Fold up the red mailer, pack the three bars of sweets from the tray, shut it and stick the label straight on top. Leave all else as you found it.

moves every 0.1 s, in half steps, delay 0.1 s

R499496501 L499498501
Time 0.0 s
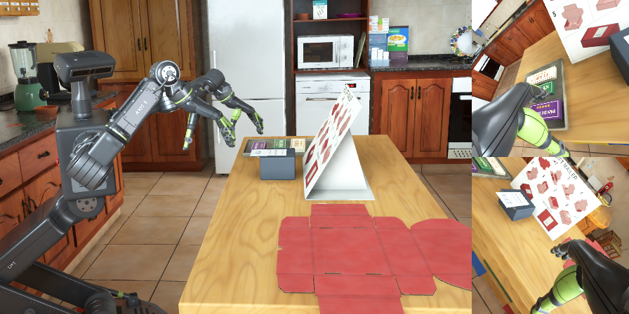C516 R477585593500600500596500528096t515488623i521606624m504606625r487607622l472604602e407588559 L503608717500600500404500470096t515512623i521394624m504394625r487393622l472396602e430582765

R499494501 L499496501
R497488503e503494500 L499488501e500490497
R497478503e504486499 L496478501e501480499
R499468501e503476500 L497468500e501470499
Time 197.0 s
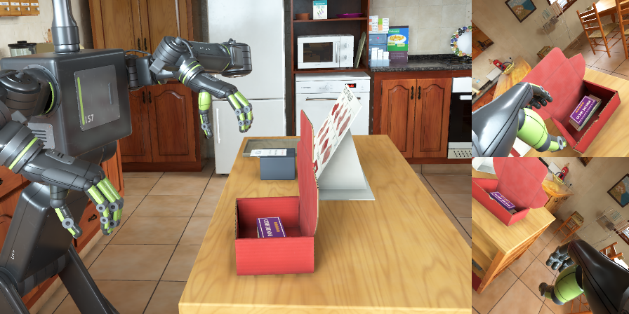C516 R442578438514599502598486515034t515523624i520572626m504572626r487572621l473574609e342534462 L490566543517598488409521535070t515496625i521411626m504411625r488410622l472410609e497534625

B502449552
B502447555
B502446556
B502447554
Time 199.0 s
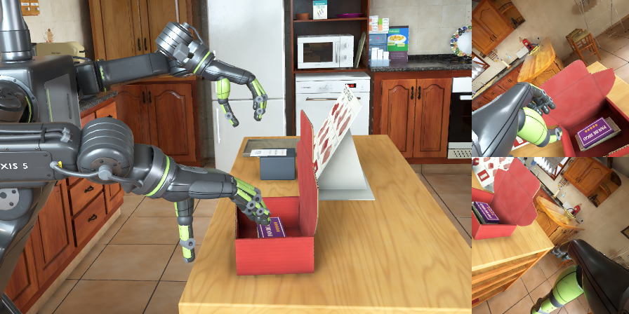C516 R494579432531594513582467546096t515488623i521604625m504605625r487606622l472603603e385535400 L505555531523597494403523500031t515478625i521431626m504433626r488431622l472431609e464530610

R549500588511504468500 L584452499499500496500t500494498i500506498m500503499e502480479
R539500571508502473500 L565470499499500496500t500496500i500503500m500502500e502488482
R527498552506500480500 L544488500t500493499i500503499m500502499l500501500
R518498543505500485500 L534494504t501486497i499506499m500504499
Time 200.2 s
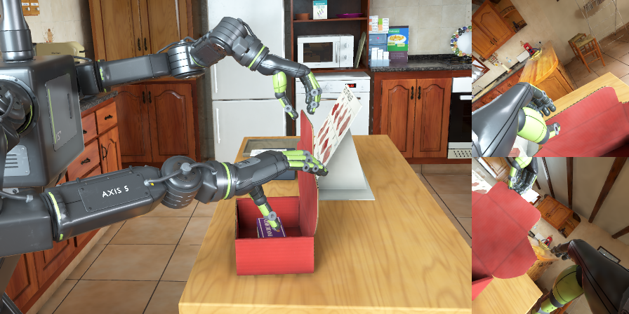C516 R525579468567570524561429535096t515488623i521606624m504606625r487607622l472604602e411563406 L533556530526596493403526500020t515471624i521435625m504436626r488435622l472433609e465531603

R578496522 L497518503
R574496518
R559496513
R539496510
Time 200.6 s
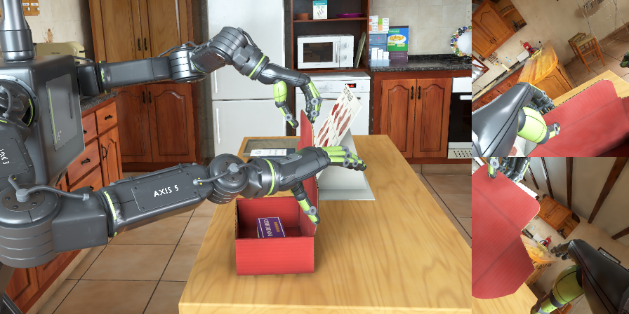C516 R542579473568569523561428535096t515488623i521606624m504606625r487607622l472604602e427566414 L533559530526596493403526500020t515471624i521435625m504436626r488435622l472433609e465534604

R518494505
hold
R499496501 L497498503
hold
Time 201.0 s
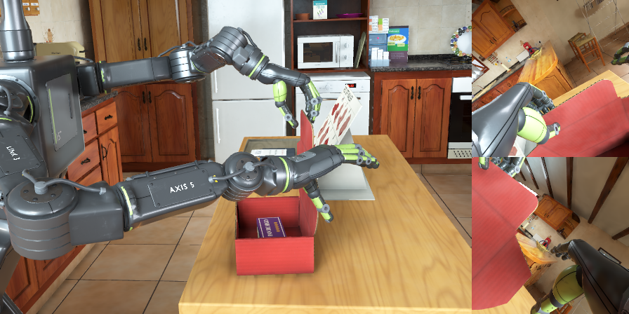C516 R546579474568569523560428535096t515488623i521606624m504606625r487607622l472604602e432565417 L533559530526596493403526500020t515471624i521435625m504436626r488435622l472433609e465533604

hold
R497498503
hold
hold
L497498503
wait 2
Lt500495500i500505500m500505500r500506500l500505500
hold
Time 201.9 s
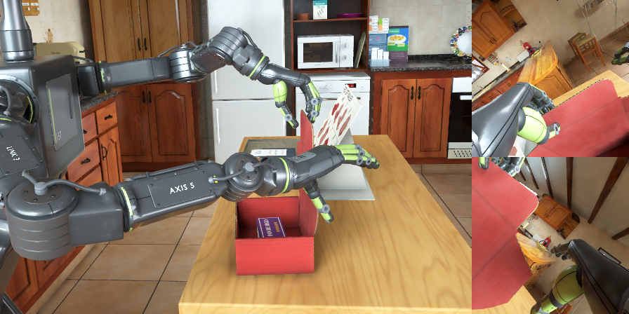C516 R546579474569569523560428535096t515488623i521606624m504606625r487607622l472604602e432565417 L533560530526596493403526500020t515471624i521436625m504436626r488435622l472433609e465534604

Lt500495500i500505500m500506500r500506500l500506500
Lt500496500i500505500m500506500r500506500l500506500
Lt500496500i500505500m500506500r500506500l500506500
Lt500496500i500505500m500506500r500506499l501506500
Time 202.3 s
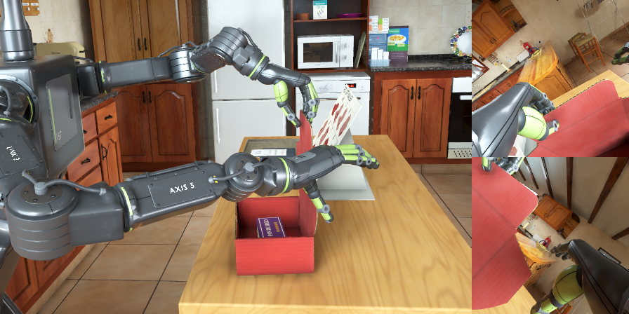C516 R546579474569569523560428535096t515488623i521606624m504606625r487607622l472604602e432565417 L533560530526596493403526500006t515464624i521443626m504444626r488444622l472441609e465534604

Lt500495500i500505500m500505500r500505499l501505500
Lt500499499i500501499m500501499r500505500l500506500
Lt501491496i500503498m500502498r500501499l500501499
Lt502482493i500506497m500503497r500503499l501502499
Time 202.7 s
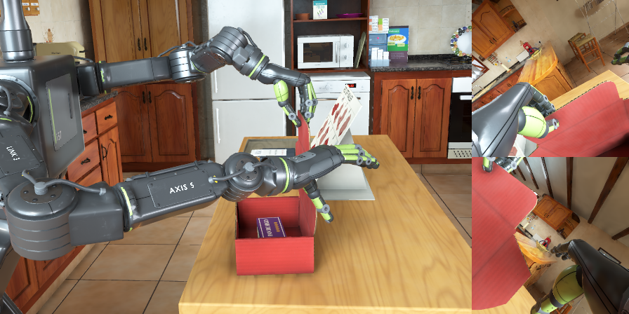C516 R546579474569569523560428535096t515488623i521606624m504606625r487607622l472604602e432565417 L533559530526596493403526500001t515464625i521447625m504448625r487448622l472447610e465534604

Lt502479492i499508497m500504498r500504498l501503499
Lt502481493r501504499l501502499
Lm501505498r501504498l501503499
Li500507497
Ll501502499
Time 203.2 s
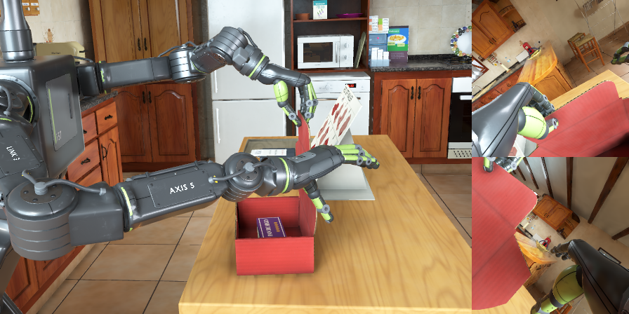C516 R546579474569569523560428535096t515488623i521606624m504606625r487607622l472604602e432565417 L533560530526596493403526501000t515462624i520449624m504449625r487448622l472446609e465534604

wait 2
L494498503500498494500
L490500504500498489500
L484502504499500482500
L481504504499498476500
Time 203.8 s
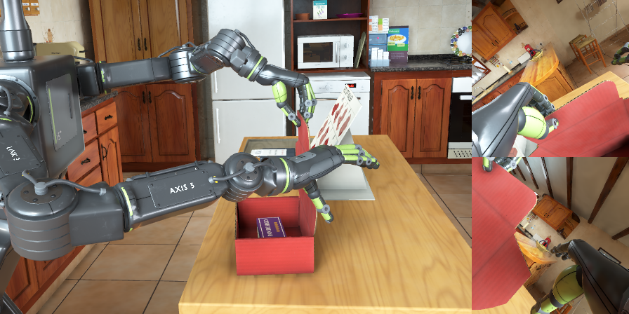C516 R546579474569569523560428535096t515488623i521606624m504606625r487607622l472604602e432565417 L532560530530595493404530500000t515462624i521449624m504449625r487448622l472446609e465534605

L479506504499498473500e497510517
L477510502501498472500
L479512504501498472500
L479512504501498472500
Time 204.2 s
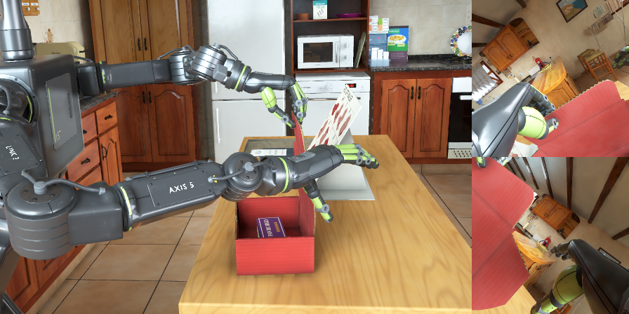C516 R546579474569569523560428535096t515488623i521606624m504606625r487607622l472604602e432565417 L528560530547588492412548500000t515462624i521448624m504449625r487448622l472445609e464536609

L479514504501498472500
L480516502501498472500
L481520504499498473500
L481524504499498473500e500524497
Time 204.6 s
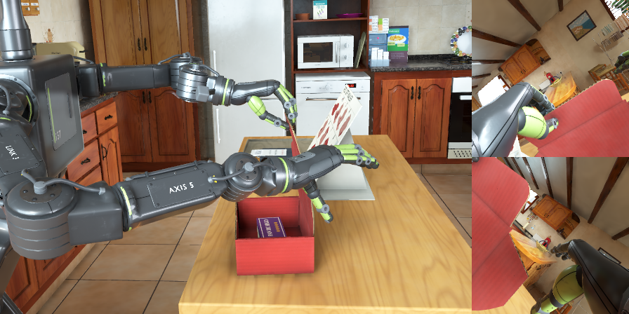C516 R546579474569569523560428535096t515488623i521606624m504606625r487607622l472604602e432565417 L524561530565576493424565501000t515462624i521448624m504448625r487448622l471444610e464541611

L481530504499496473500
L481536504499496473500
L483540502499498473500
L484540504499498473500t502484494i499509496m500506497
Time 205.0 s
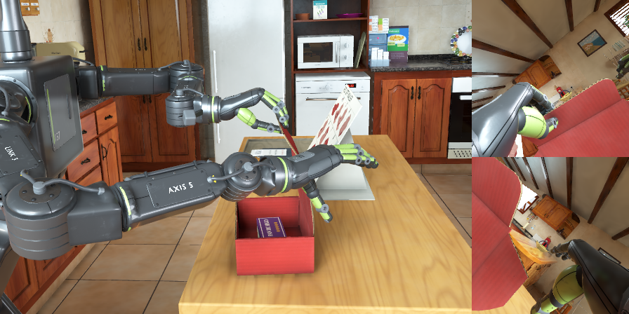C516 R546579474569569523560428535096t515488623i521606624m504606625r487607622l472604602e432565417 L520563530580560493440580500000t515460624i521447625m504447625r487447622l472444610e464546611

L486538502499498473500
L487536504500498470500e499534484
L490536504500498470500l500500501e499532482
L493536504499500473500
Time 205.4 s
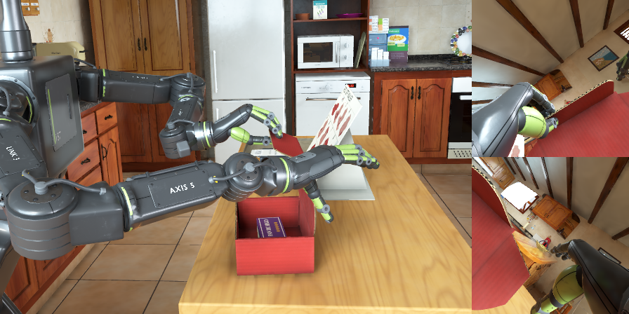C516 R546579474569569523560428535096t515488623i521606624m504606625r487607622l472604602e432565417 L517569530591542493458591500000t515461624i520448624m504448625r487448622l472448609e463553609

L496536504499500473500
L498536504499498473500l501502499
L500536503499498473500e492546480
L500534503501500475500e486554485
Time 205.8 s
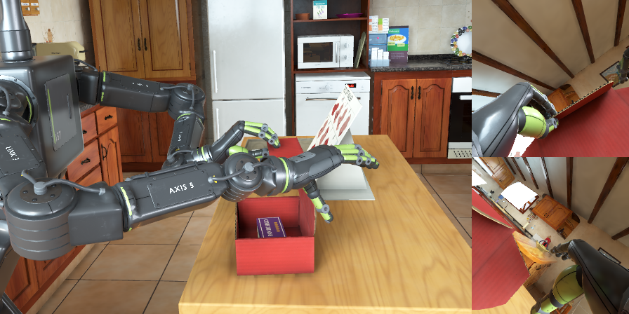C516 R546579474569569523560428535096t515488623i521606624m504606625r487607622l472604602e432565417 L516575530597522493478598500000t515462624i520448624m504448625r487448621l472448609e463560605

L497526503501500483500e486546491
L497518503499500490500e490530493
L500512503
hold
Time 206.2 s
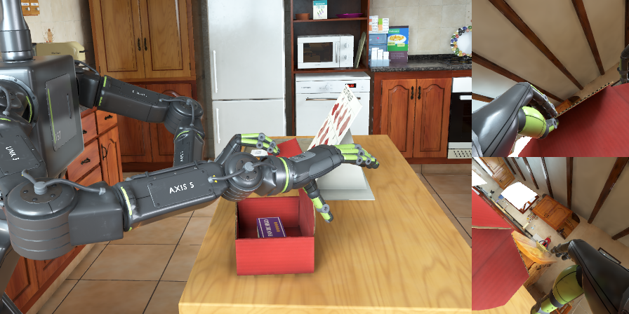C516 R546579474569569523560428535096t515488623i521606624m504606625r487607622l472604602e432565417 L516578530600506493494600500000t515462624i520448624m504447625r487448622l473449609e460569603

L500508503500500503500
hold
Lt501487495i500506498m500506497r501502499
Lt500496499i500502499m500502499r500501500
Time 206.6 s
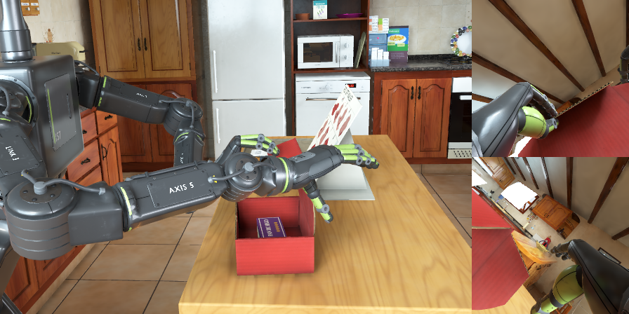C516 R546579474569569523560428535096t515488623i521606624m504606625r487607622l472604602e432565417 L516579530600505493495600500000t515462624i520448624m504446625r487448622l473449609e460569603

Lt500501500i500499500m500499500r500499500l500499500
Lt500503500i500497500m500497500r500497500l500496500
Lt500505500i500494501m500493501r500497500l500493500
Lt500517500i500486500m500481499r500482500l499478501
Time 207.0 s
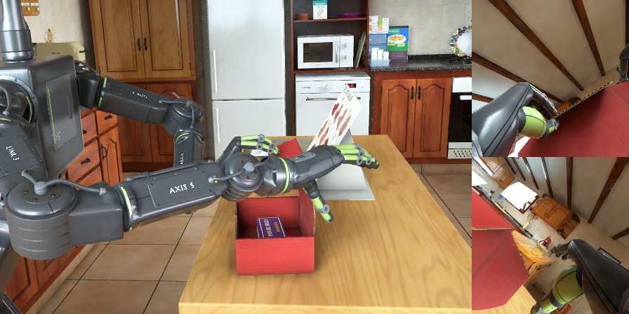C516 R546579474569569523560428535096t515488623i521606624m504606625r487607622l472604602e432565417 L516580530600506493494600500004t515464624i521445625m504444625r487445622l473448609e460569603

Lt501522501i500471500m501472500r500469499l498474502
Lt500533500i499457497m501466499r499457495l500465497
Lt500532499i499457494m500475501r502466497l500473494
Li500477497m500481499r501483499l500482494
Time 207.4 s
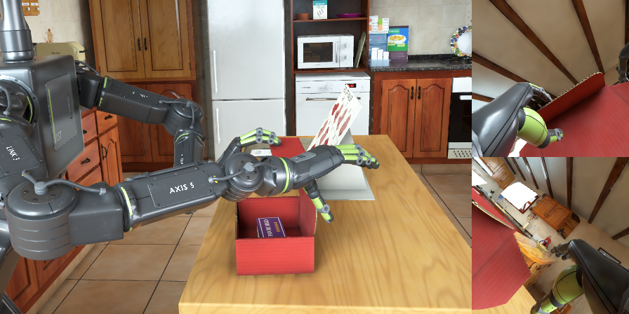C516 R546579474569569523560428535096t515488623i521606624m504606625r487607622l472604602e432565417 L516580530600507493493600500060t515488626i520412626m504414626r487412622l471416610e460569603

Lt500512498i501499501m500489500r501497502l500488494
Li501506503r500499502l501491495
L494496505i501505502m500498500l501496498
L485496511t500501500l500501501
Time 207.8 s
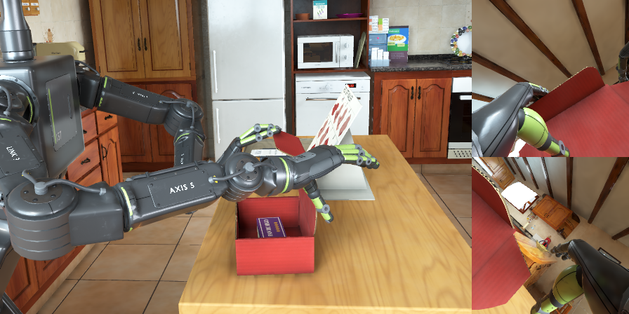C516 R546579474569569523560428535096t515488623i521606624m504606625r487607622l472604602e432565417 L516580530600507493493600500096t515511623i521390623m504395626r488395621l472395602e460569603

L471494522i500502501e488514528
L449490539501500501500e470532556
L441486557503502506500e465522577
L465486577507508516500i500499500e468482598
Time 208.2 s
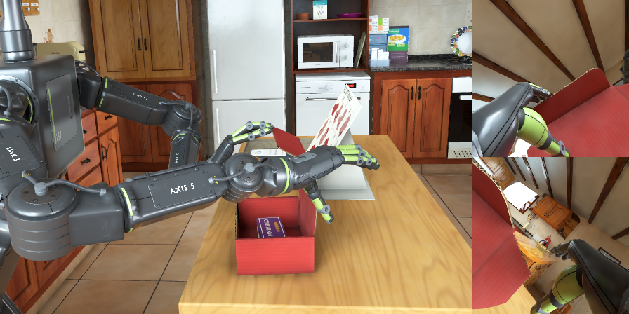C516 R546579474568569523560428535096t515488623i521606624m504606625r487607622l472604602e432565417 L510579535599508493492600500096t515513623i521395625m504394626r488393622l472396602e457572610

L500490588510514526500e467446613
L531494589514518533500e461422613
L547498585514518536500e454416603
L551500584514518539500e446420589
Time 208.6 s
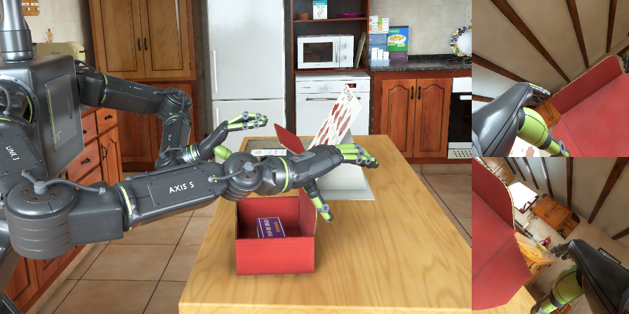C516 R546579474569569523560428535096t515488623i521606624m504606625r487607622l472604602e432565417 L509578552595526486475596510096t515512623i521396625m504394626r488393622l472396602e449563633

L550498582514518539500e442424576
L550496582514518539500e444430560
L554498575513516537500e459442538
L572496556512514530500e490452512
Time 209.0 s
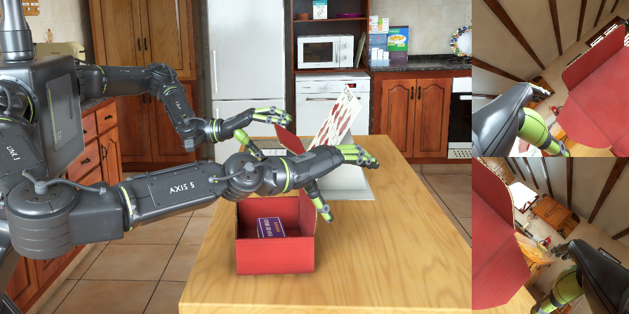C516 R546579474569569523560428535096t515488623i521606624m504606625r487607622l472604602e432565417 L520580569581554478451584525096t515512623i521396625m504394626r488393622l472396602e437547650

L587496531508512523500e523468484
L588496500504506513500e544486465
L576494481e551496455
L553498478
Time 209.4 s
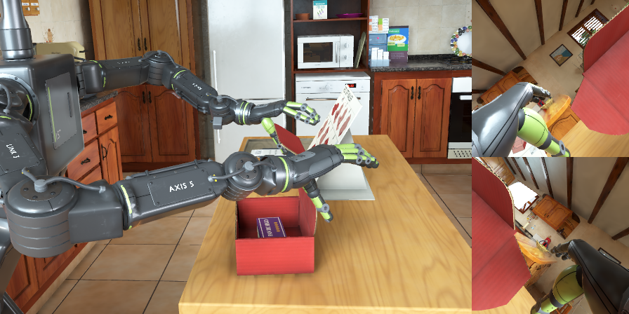C516 R546579474569569523560428535096t515488623i521606624m504606625r487607622l472604602e432565417 L537580577569569476440572534096t515512623i521396625m504394626r488393622l472396602e440539649

L530496485
L510496493
hold
hold
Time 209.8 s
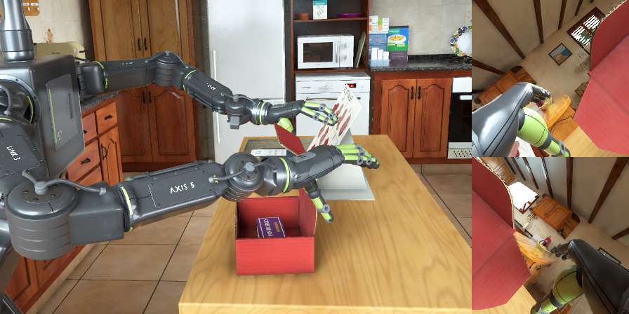C516 R546579474569569523560428535096t515488623i521606624m504606625r487607622l472604602e432565417 L546580573569569476440572534096t515512623i521396625m504394626r488393622l472396602e445540643

hold
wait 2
L497498500
L497498497
hold
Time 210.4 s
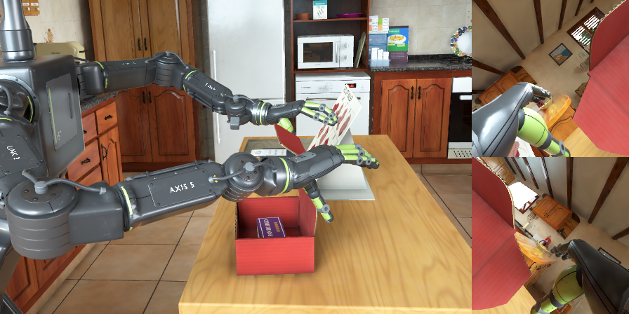C516 R546579474569569523560428535096t515488623i521606624m504606625r487607622l472604602e432565417 L546580573569569476440572534096t515512623i521396625m504394626r488393622l472396602e445540643

hold
R497498514500500497500 L495496489501500499500
R493498528 L492496474500500497500
R490498536500500497500 L493496466500500497500
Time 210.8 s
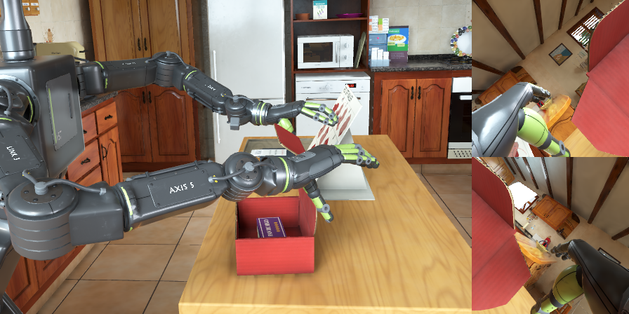C516 R546579475569569523560428535096t515488623i521606624m504606625r487607622l472604602e432566418 L545580572569568476440572535096t515512623i521396625m504394626r488393622l472396602e446540643

R490496536500500497500 L491498464500500497500
R489496532 L488498470e512496486
R486496524 L484498477e507494490
R478498518 L479496484e503496497
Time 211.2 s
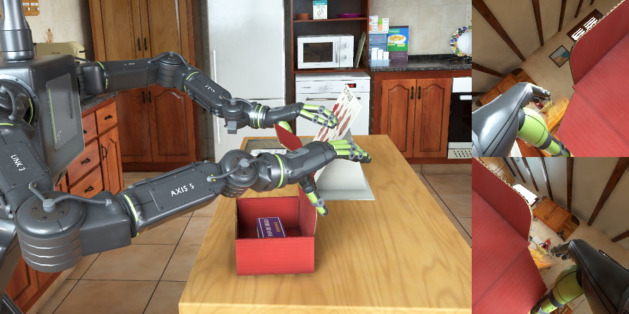C516 R545579482570568523559427535096t515488623i521606624m504606625r487607622l472604602e433572421 L544580565570567476441573535096t515512623i521396625m504394626r488393622l472396602e449540639

R468500519e497508503 L471500483e501496499
R462496521t506502501e486520500 L462498480t506498501
R458500525501498499500t509503502 L458500476t508497502
R455498534t511504502 L454498466t511496502
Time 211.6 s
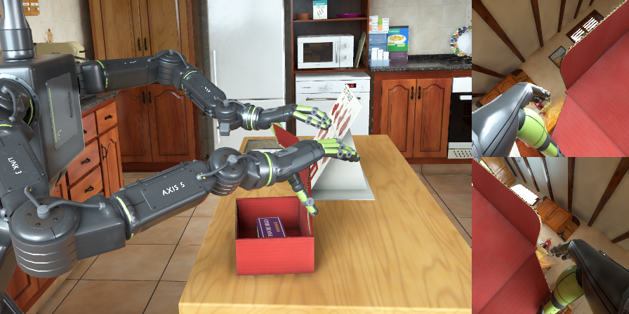C516 R540579485570568523559427536096t508485621i521606624m504606625r487607622l472604602e430574420 L539580562570567477442573535096t508515621i521396625m504394626r488393622l472396602e448538640

R455500540501500501500t512505503 L455500460t512496502
R467502541497494506500t510504502 L466502461505506506500t510496502
R479500539491486511500t507503501 L480502464511514512500e513466479
R490498534487482515500 L491498467511518515500
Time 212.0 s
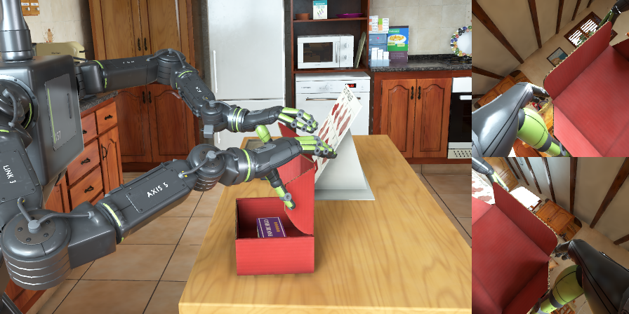C516 R531579492569569524559428538096t517487623i521606624m504606625r487607622l472604602e428578421 L530580555569569476441572537096t517511623i521396625m504394626r488393622l472396602e449537639

R492498529487480515500t502503501 L494494470512520516500t502498500
R493496528487480515500t501502500 L494492473515520516500t500499500
R492494527485480516500t500502500 L492492474515520516500t499499500
R493494525485480516500t499501500 L494494473515520516500t501500500
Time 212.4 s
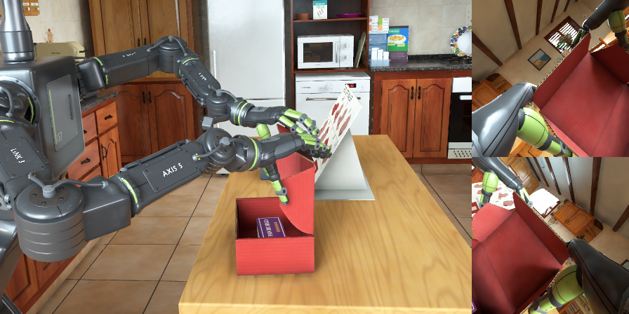C516 R529580499556578526559440554096t519489623i521606624m504606625r487607622l472604602e434565419 L529580548556579475440560553096t519511623i521396625m504394626r488393622l472396602e451527635

R495494527485480516500t500501500 L495494474515520516500t501499500
R496496528485480516500t500501500 L495494474514520515500
R496498528487482515500t500502500 L497494476514518515500t501498501
R495498524490486510500t500503501i502498501 L496494481509514513500
